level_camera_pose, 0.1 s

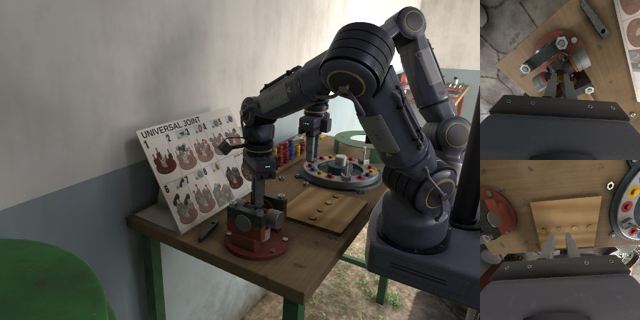R 214 348 1023, 0 100 0, 57 0 82, 22. L 47 401 837, 0 100 0, -29 0 96, 12. Base. Camera 1375, 0 34 94, 100 -1 0
R553587506500600500557500582022 L512600459500600500471500596012 B500500500

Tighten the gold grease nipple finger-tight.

L512600459501600500525500597007
